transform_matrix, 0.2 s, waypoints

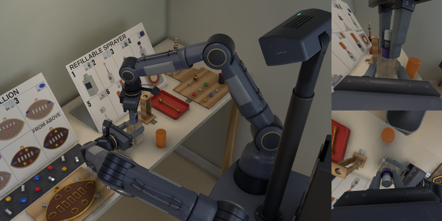R 548 -115 122, 0 0 -100, -34 94 1, 32. L 546 -122 70, -22 -97 -14, -97 22 0, 49. Base. Camera -91 856 1214, 34 -66 -67, -89 -46 0
right matrix: -0.939 -0.345 -0.002 0.548 -0.345 0.939 0.005 -0.115 0.000 0.005 -1.000 0.122; gripper: 0.032
left matrix: -0.031 -0.975 -0.222 0.546 -0.136 0.224 -0.965 -0.122 0.990 0.000 -0.139 0.070; gripper: 0.049
base: 0.000 0.000 0.000

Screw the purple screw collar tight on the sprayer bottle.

right matrix: -0.989 0.145 0.001 0.548 0.145 0.989 -0.003 -0.116 -0.002 -0.003 -1.000 0.122; gripper: 0.024
left matrix: -0.033 -0.975 -0.222 0.546 -0.141 0.224 -0.964 -0.122 0.989 -0.001 -0.145 0.070; gripper: 0.040
